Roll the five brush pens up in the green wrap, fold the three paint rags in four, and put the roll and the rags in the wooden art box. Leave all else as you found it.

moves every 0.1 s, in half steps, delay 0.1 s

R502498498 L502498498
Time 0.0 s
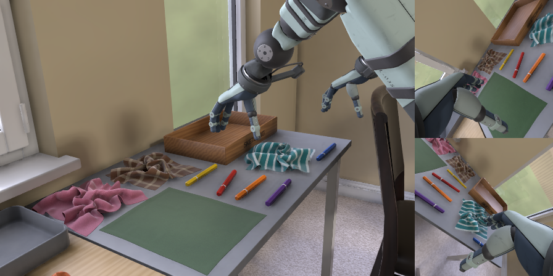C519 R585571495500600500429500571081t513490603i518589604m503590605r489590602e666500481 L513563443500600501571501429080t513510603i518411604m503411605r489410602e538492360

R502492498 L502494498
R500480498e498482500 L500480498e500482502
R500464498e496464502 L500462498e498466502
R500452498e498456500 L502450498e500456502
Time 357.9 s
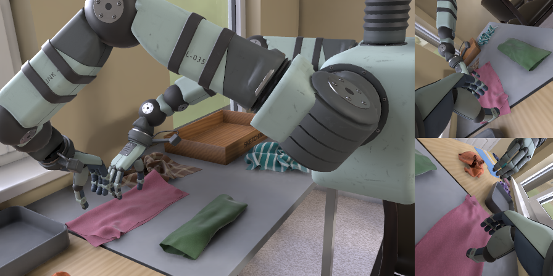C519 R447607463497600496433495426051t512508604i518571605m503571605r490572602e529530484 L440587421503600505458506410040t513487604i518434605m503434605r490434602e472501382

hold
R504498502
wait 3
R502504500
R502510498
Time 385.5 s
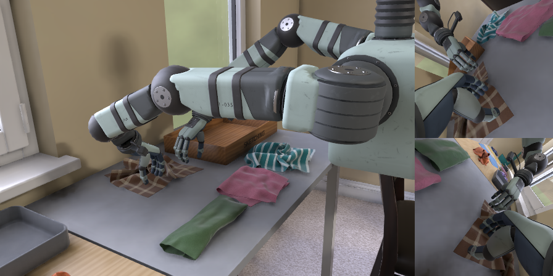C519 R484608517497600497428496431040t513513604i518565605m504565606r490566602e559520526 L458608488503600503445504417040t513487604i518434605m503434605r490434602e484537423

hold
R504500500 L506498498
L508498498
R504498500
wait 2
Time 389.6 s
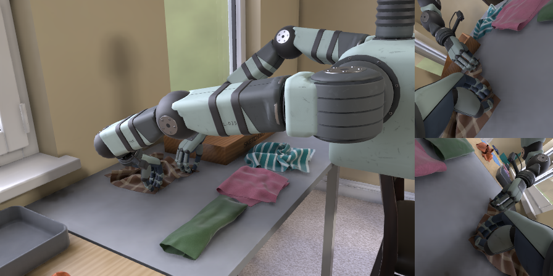C519 R483618516496600497428495431008t514533601i518552604m504554604r490553603e557528525 L457617490502600504445505417008t514468601i518449604m503445604r490446602e485549423

R504508500500500500500t500499501m500498500r500497500 L504508494500500498500
R504510500500500500500t500498501r500497500 Lt500502501
Rt500499500i500498500m500498500 L504510494500500500500t500497500i500502500m500502500r500502500
R504510500498500500500 L504510496500500500500i500503500m500502500
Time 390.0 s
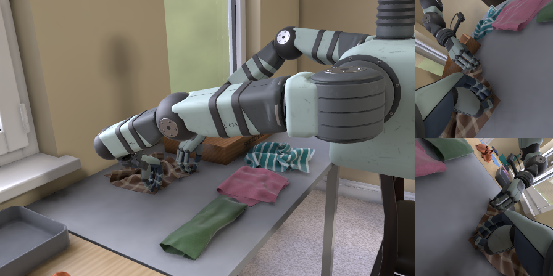C519 R483617516495600496428494431007t514533602i518552604m504552604r490550603e557529526 L458617490503600505445506417007t514468602i518450604m503446604r490450602e485549422

Rt500503499i500496499m500498500 L504510496500500498500t501492497i500506498m500504499
Rt500507498i500495499m500497500r500499500 Lt501492497i500506498m500504499r500502500
R504508500500500500500t501512496i500492498m500496499 L502508494500500498500t501490496i499507498m500504499
R504508500498500500500t501513496i499492498m500496499r500499500 L502508494
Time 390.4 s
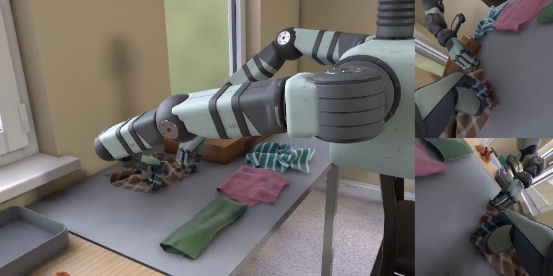C519 R483618516494600495428493431000t513536601i518548604m504549604r490549603e557529526 L458617490504600506445507417000t514464601i518452603m504451603r490452602e485550422

R504508500498502500500t502511496i499492498m500496499r500498500 L504508494502500500500t501489496i499508498m500503500r500501500
R504510500498502500500t502511495i499491497m500496499r500498500 Li500509497r500502500
R504510500498500502500t502512495i500490497m500495499r500497500 L502510496500500498500t501488495i500509497m500503499
L502510496500500498500t502487495i500510497m500504499r500502500
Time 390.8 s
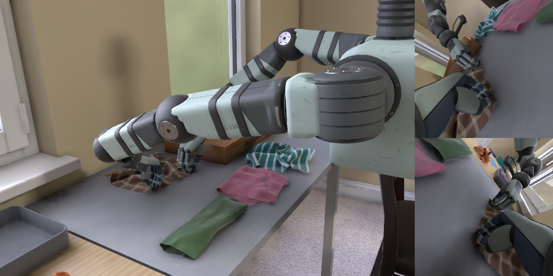C519 R483617516493600494428491431000t513537601i517548604m504548604r490547603e558530527 L458617490504600508445509417000t513463601i517452604m503452604r490453602e485550421

R504510500498500500500t502513494 L504510494502500498500r500502500
R504510500498500500500i499489496m500495498r500498500 L504510494502500498500t501487494
Rt502514494 Lt501486494i499511496m500504499r500502500
hold
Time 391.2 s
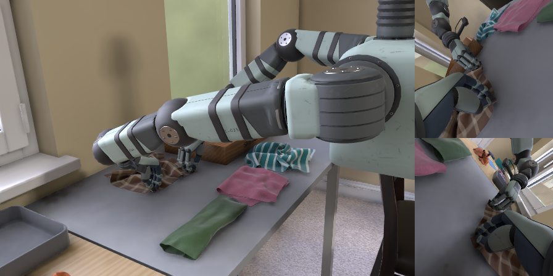C519 R483617516491599492429489431000t513537602i518548604m504547604r490545603e558531528 L457617490506599510445511417000t514463602i518453604m503454604r490455602e485552421

Li499512496
Lt502485493m501504498r500501500
Rm500495498 L504510496
Li500513495r500501500
hold
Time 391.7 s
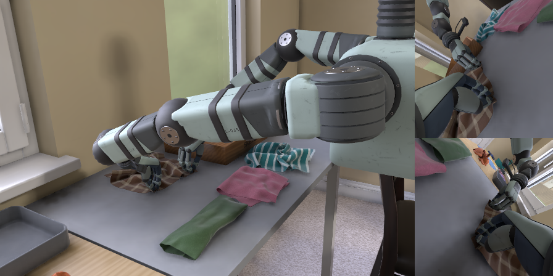C519 R483617516491599492429489431000t513537602i517548605m503547604r490544603e558531528 L458617490506599510445511417000t513463602i517453605m504454604r490457603e485552421

Lm500504498
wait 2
Lt501485493r500501500
hold
R502506500 L504508496
R502502500 L504504496
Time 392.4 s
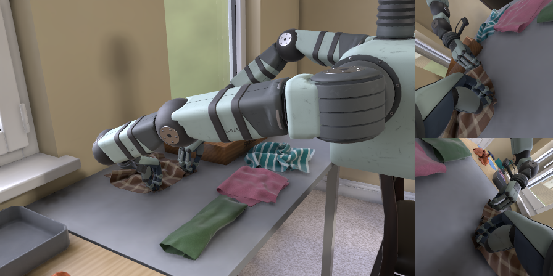C519 R483617516491599492429489431000t513537602i517548605m503547604r490544603e558531528 L457617490506599510445511417000t514462602i520453605m504454604r490458603e485552421

R502494500i500488496r500499500 L504496496
R502482500500498498500 L504486496498498500500
R502472500m501495498 L504476496i497512495m500505498
R504466498502498498500t502515493m501494498 L506468494498500500500
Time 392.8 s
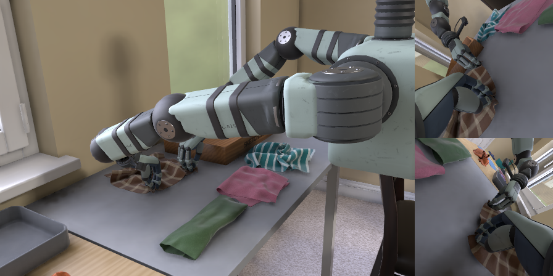C519 R483615517493599492429490430000t513537602i518547605m503546604r490543603e559529528 L457615490506599509446511417000t513462602i520453605m504454604r490458603e484549421

R504462500502496498500r500499499 L506464494
R502458498i498488495 L506458494498500502500
R504452498500496500500t502516493 L508452492i499513494
R506444498502494500500 L510444490
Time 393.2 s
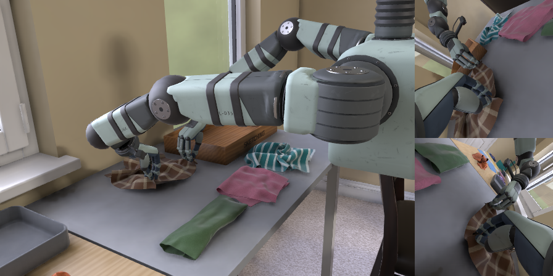C519 R483607517494600493431491429000t513537602i518547605m504546605r490542602e560523527 L458607489506600507446509417000t512462602i518453605m503454604r490458603e483541421

R506438498502494498500 L510438486498500502500
R508432498500494498500 L512432484
R508430498500494498500m500494497 L514430484
R508430496502494500500r500499500 L514428484
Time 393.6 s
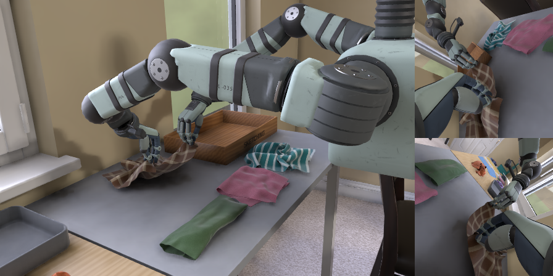C519 R485593517495600493434492425000t512537602i518548605m504546605r490542602e562514526 L459593486505600507446508417000t512462602i518453605m503454604r490458603e484525421

R508430494502494500500 L514430484498500500500
R510434494 L515434482
R512438494500496498500 L515436482t503486493
R514442494 L516440484
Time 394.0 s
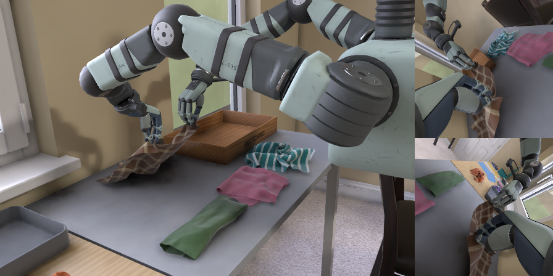C519 R486578516496600494437493423000t512537602i517548605m503546605r490541602e566505525 L462579483505600506446507416000t512462602i518453605m503454604r490458603e488511419

R516442490500496500500 L519444481498500500500
R522442485502496500500 L525442477
R525440481 L529440475
R531440477500498498500 L533440473500502502500
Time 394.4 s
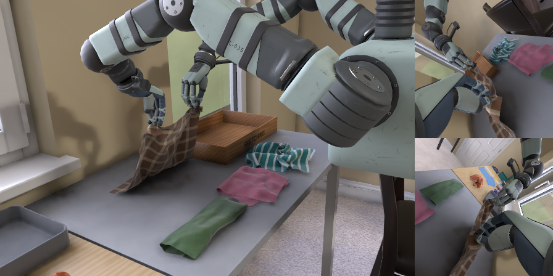C519 R490566514496600495439494421000t512537602i517548605m503546605r490541602e571497523 L466566479504600505446506416000t511462602i518454605m503454604r490458603e492499416

R533440477 L533442471
R535442477500498500500 L533442471498500500500
R535446475500498500500e538472495 L533446471
R533452475500498498500e534476495 L531450473
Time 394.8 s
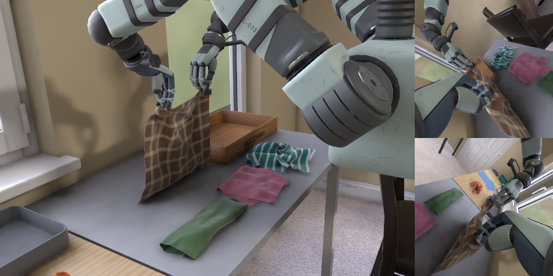C519 R497553509497600495440495420000t512537602i517548605m503546605r490541602e579488520 L473553473504600504445505416000t511462602i518454605m503454604r490458603e500487412

R531456477e530480491 L529456477
R527462479502498500500e526482491 L527462479
R523470483e520486493 L521470481
R518478487500498500500 L516478486
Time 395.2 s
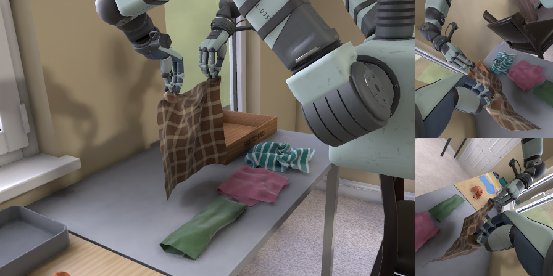C519 R504544504497600496441496420000t512537602i517548605m503546605r490541602e587482519 L479544468504600504445505416000t511462602i518454605m503454604r490458603e507479408

R512486492 L510486490
hold
L502498498
hold
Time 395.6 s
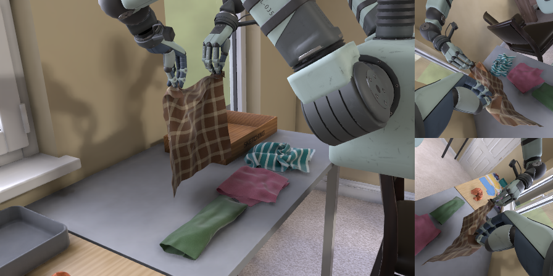C519 R506542503498600496441495419000t512537602i517548605m503546605r490541602e590480518 L480542466504600504445505416000t511462602i518454605m503453605r490458603e509477406

hold
R502498498
L502500498500500502500
hold
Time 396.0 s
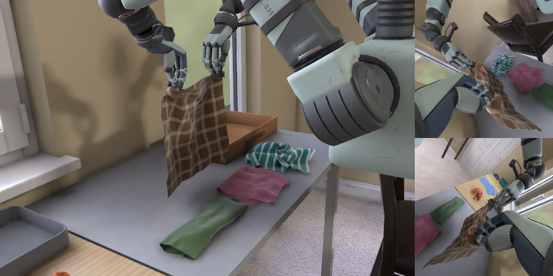C519 R506542503498600496441495419000t512537602i517548605m503546605r490541602e590480518 L481542466504600504445505416000t511461602i518454605m503453605r490458603e509477406

L500498500
hold
L502500498
hold
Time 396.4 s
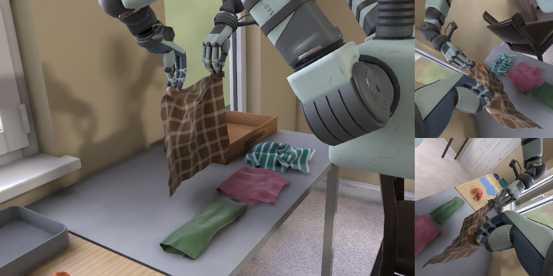C519 R506542503498600496441495419000t512537602i517548605m503546605r490541602e590480518 L480542467503600504445505416000t511461602i518454605m503453605r490458603e510477406

hold
hold
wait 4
R504500498 L502500496
R506502500 L502502494
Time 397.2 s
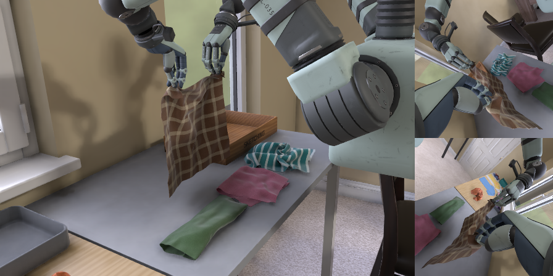C519 R506542503498600496441495419000t512537602i517548605m503546605r490541602e590480518 L480542467503600504445505416000t511461602i518454605m503453605r490458603e510477406

R508504500 L502504492
R508506500 L504506490
R510506500 L504506490
R512506500 L504506490
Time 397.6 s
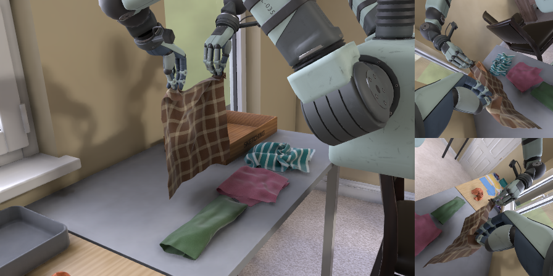C519 R507543503498600496441495419000t512537602i517548605m503546605r490541602e591480518 L480543465503600504445505416000t511461602i518454605m503453605r490458603e510477406

R510504500 L504506490
R508504500 L504506490
R508504500 L502504492
R506502500 L502502494
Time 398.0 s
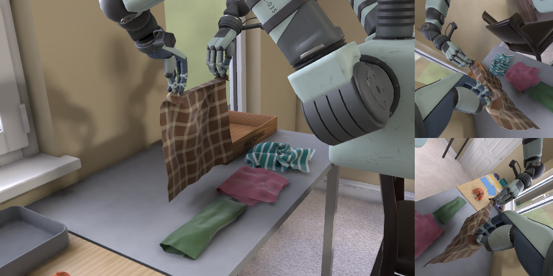C519 R508544504498600496441495419000t512537602i517548605m503546605r490541602e592480518 L481545463503600504445505416000t511461602i518454605m503453605r490458603e511476406

hold
hold
hold
hold
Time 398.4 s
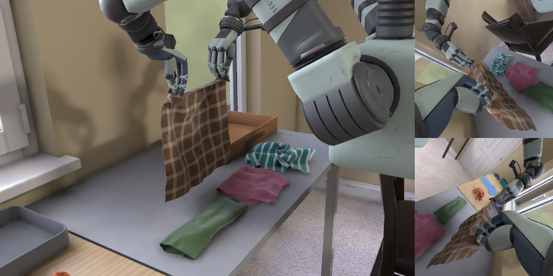C519 R509545504498600496441495419000t512537602i517548605m503546605r490541602e592480518 L481545463503600504445505416000t511461602i518453605m503453605r490458603e511476406

hold
hold
hold
hold
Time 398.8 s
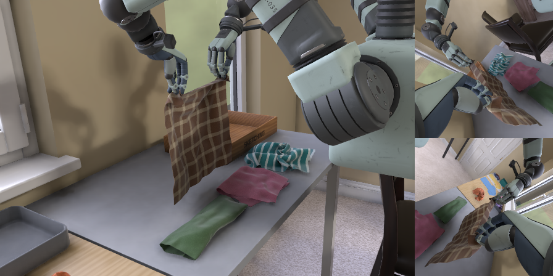C519 R509545504498600496441495419000t512537602i517548605m503546605r490541602e592480518 L481545463503600504445505416000t512461602i518453605m503454605r490458603e511476406

hold
hold
hold
hold
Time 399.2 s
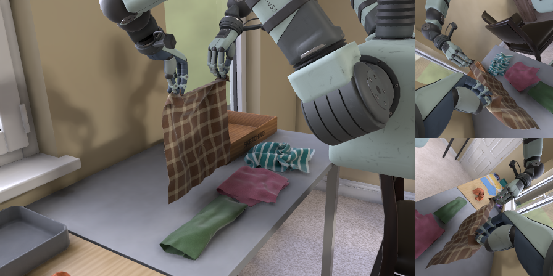C519 R509545504498600496441495419000t512537602i517548605m503546605r490541602e592480518 L481545463503600504445505416000t512461602i518453605m503454605r490458603e511476406

hold
hold
hold
hold
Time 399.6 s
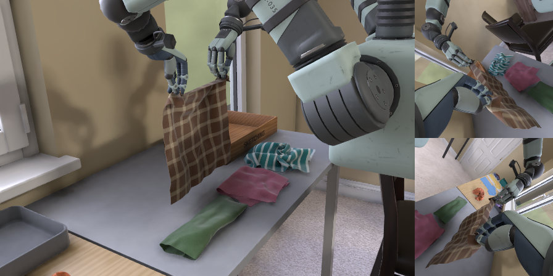C519 R509545504498600496441495419000t512537602i517548605m503546605r490541602e592480518 L481545463503600504445505416000t512461602i518453605m503454605r490458603e511476406

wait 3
R500508500 L498508500
R496516500 L496516502
R490522502 L492522504
R488524506 L488524506
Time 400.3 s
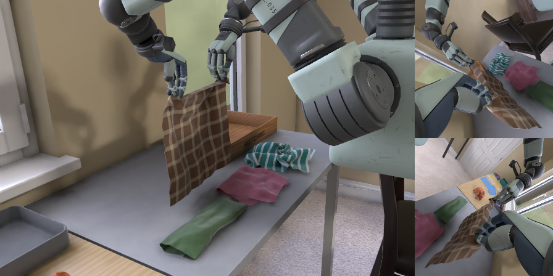C519 R508547504498600496441495419000t512537602i517548605m503546605r490541602e591481519 L480547463503600504445505416000t512461602i518453605m503454605r490458603e510477407

R486526510 L486526508
R482524513 L482524513
R478522515 L478522515
R475522517 L475522517
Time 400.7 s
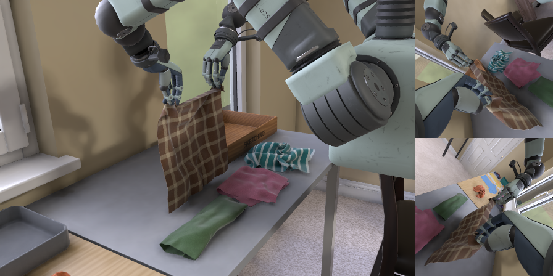C519 R505552506498600496441495419000t512537602i517548605m503546605r490541602e587484520 L477552466503600504445505416000t512461602i518453605m503454604r490458603e506481409

R475520519 L475520517
R477516519 L475518517
R477514517 L477514517
R475514517 L475514517
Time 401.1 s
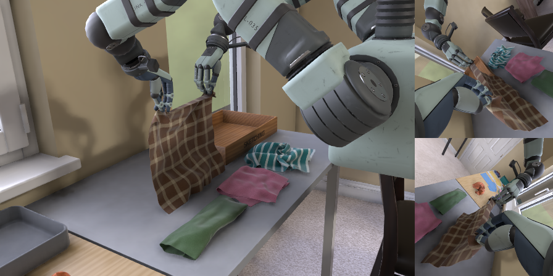C519 R499557510498600496441495419000t512537602i517548605m503546605r490541602e580488522 L471557470503600504445505416000t512461602i518453605m503454604r490458603e500487411

R473514519 L473514519
R473512521 L473512519
R477510519 L475510517
R480508515 L480508513
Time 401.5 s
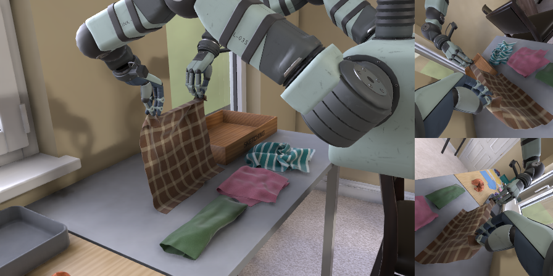C519 R492560515498600496441495419000t512537602i517548605m503546605r490541602e573495523 L463560475503600504445505416000t512461602i518453605m503454604r490458603e492497412

R486506510 L486506510
R490502506 L492502506
R496500502 L498502502
R502498500502500500500
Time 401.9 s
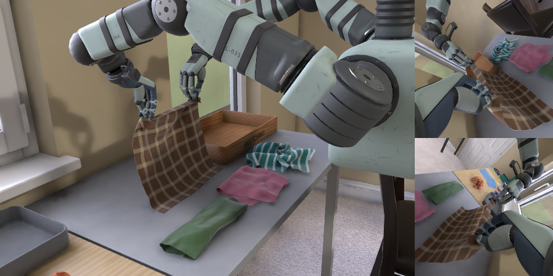C519 R488562518498600496441495419000t512537602i517548605m503546605r490541602e570497523 L460562477503600504445505416000t512461602i518453605m503454604r490458603e489501412

L502498498
hold
R502500498
L504500498
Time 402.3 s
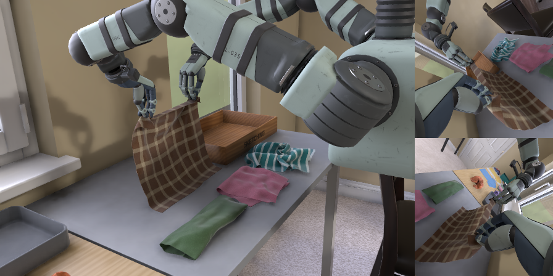C519 R488561518498600496441496419000t512537602i517548605m503546605r490541602e570497523 L460562477503600504445505416000t513461602i518452605m503454604r490458603e489501412

hold
hold
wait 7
R498504502 L500506500
R494512506500498502500 L496512504
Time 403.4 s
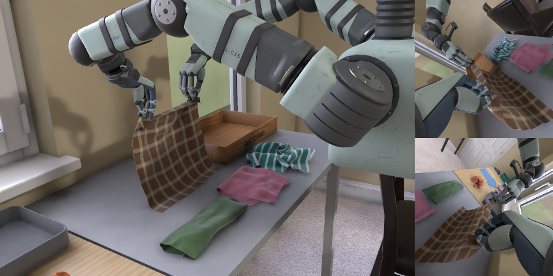C519 R488562518498600496441496419000t512537602i517548605m503546605r490541602e570497523 L460562477503600504445505416000t513461602i518453605m503454604r490458603e489501412

R490520510 L490520508502498502500
R486524512500498502500 L488524510
R484528514502498504500 L488528510502498502500
R484530514502498504500 L486530510502498504500
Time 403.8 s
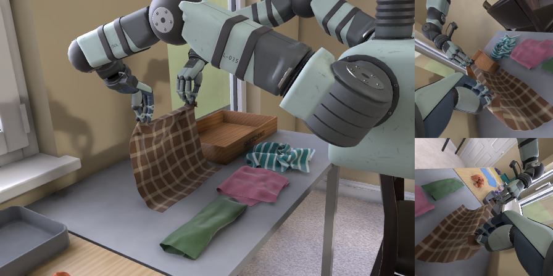C519 R486566520497600496442495418000t512537602i517548605m503546605r490541602e567502524 L458566479502600505446505416000t513461602i518453605m503454604r490458603e488505414

R484532514502498504500 L486532510502498504500
R482532515502498504500 L486534510504500504500
R482532513504500506500 L486532510504500504500
R484532510504500506500 L484532510504498506500
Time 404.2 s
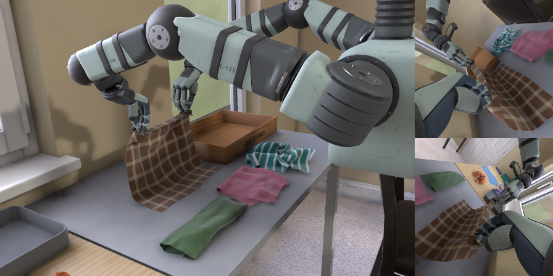C519 R481573523494600497444494417000t512537602i517548605m503546605r490541602e563509524 L454573482500600507447506416000t513461602i518453605m503454604r490458603e485512416

R484530512506500506500 L484532510504500508500
R484532512506502508500 L484534510504500508500
R484534512506502508500 L484536510504500508500
R486536510504500508500 L488536510506500508500
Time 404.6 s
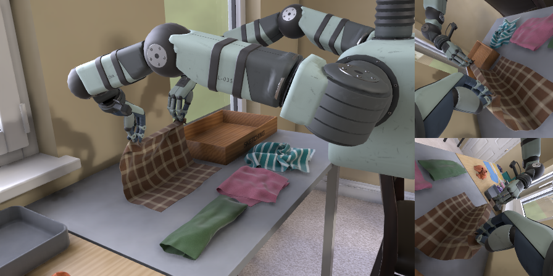C519 R476581527488599501443494418000t512537602i517548605m503546605r490541602e559516524 L449582485495599510447506415000t513461602i518453605m503454604r490458603e483521418

R492536506504500506500 L494534506504500506500
R498534502 L500534500
R506532496 L508532494
R516534490498500498500 L516534488500500498500
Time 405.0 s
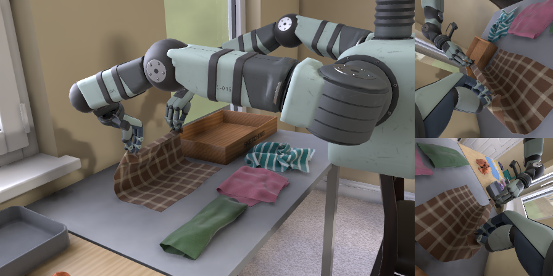C519 R474588528485599503444495418000t512537602i517548605m503546605r490541602e557521524 L447589487492599512447506416000t513461602i518453605m503454604r490458603e483525419

R522532485 L523532483498500496500
R525532483498500496500 L527532481496500496500
R527530483496500494500 L527528481496500496500
R527528481496500494500 L527528481498500496500
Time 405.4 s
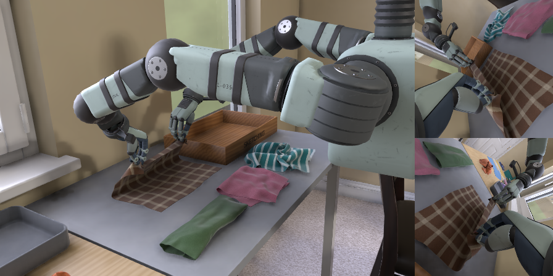C519 R478597525488599502444495418000t512537602i517548605m503546605r490541602e558522525 L451597484494599510447506415000t513461602i518453605m503454604r490458603e484524420

R525526481496500494500 L527526481498500494500
R527526481496500494500 L527526479496500494500
R529526479496500494500 L529526479496500494500
R529522479496500494500 L529522479494502492500
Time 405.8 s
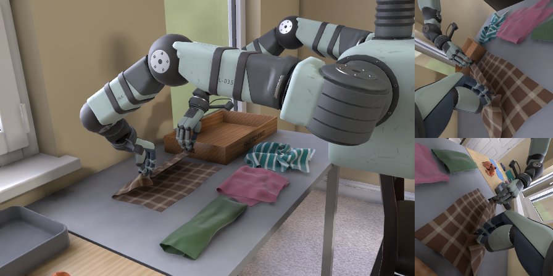C519 R483603522492600499443494418000t512537602i517548605m503546605r490541602e559522526 L456603480498600508447506415000t513461602i518453605m503454604r490458603e485523421

R527518479494500492500 L529518479494502492500
R527516481494498490500 L529516479494500490500
R529514479492498488500 L529514479492500486500
R529512479490500484500 L529512477490502484500
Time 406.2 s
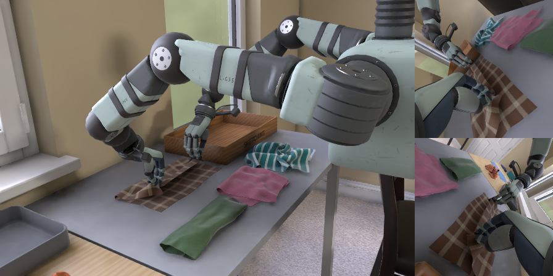C519 R489607518498600495444494418000t512537602i517548605m503546605r490541602e560521527 L462607476504600504447506415000t513461602i518453605m503454604r490458603e485522422

R527512479487500482500 L527510479489502482500
R525510481487498482500 L525508481489502482500
R522506485490498486500 L521506483490502486500
R516504490494500490500 L516504488492500490500
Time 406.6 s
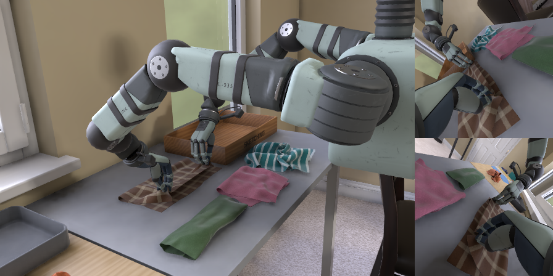C519 R496610513511598486444494418000t512537602i517548605m503546605r490541602e560524527 L468610472517598496447506416000t513461602i518453605m503454604r490458603e484526420

L510500494496500494500
hold
hold
hold
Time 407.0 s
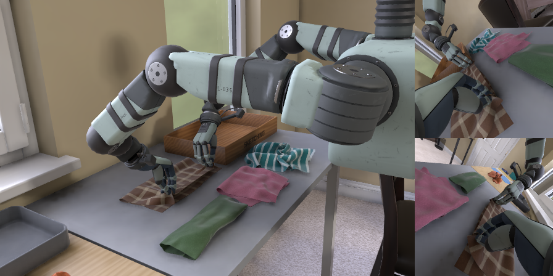C519 R497611512515597483443495418000t512537602i517548605m503546605r490541602e559525528 L470611471522597492447505415000t513461602i518452605m503454604r490458603e483527420

R502502498500500502500 L504502498504500504500
R502506498502500506500 L504506498506500506500
R502510500506500510500 L502508500508500508500
R502510500506500512500 L502510500510500512500
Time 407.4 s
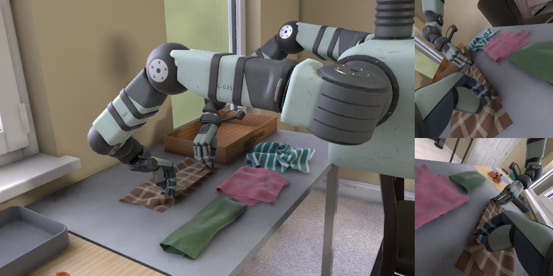C519 R497612512512598485444494418000t512537602i517548605m503546605r490541602e560525528 L470612471519598495447507416000t513461602i518452605m503454604r490458603e484526420

R502510500506500514500 L502510498510498514500
R502510500506500514500 L502510498508498512500
R500510500506500510500e506506506 L502508500506500508500
R500506500504500508500e504508506 L500506498506500506500
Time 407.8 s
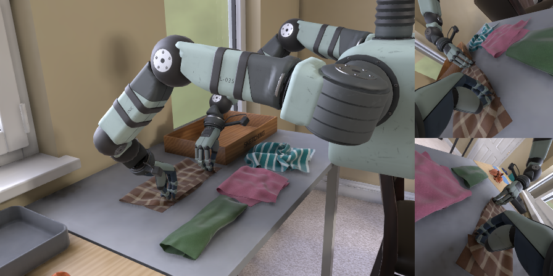C519 R497615512503599489444492417000t512537602i517548605m503546605r490541602e560524528 L470615471511599502447508416000t513461602i518452605m503454604r490458603e486524422

R502502498 L500502498504500504500
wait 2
L504500498
R502500500 Lt502486494
R504500502t502511495i500490496m500496498r500502501 L502498496t502491496i499510496m500504498r500498500
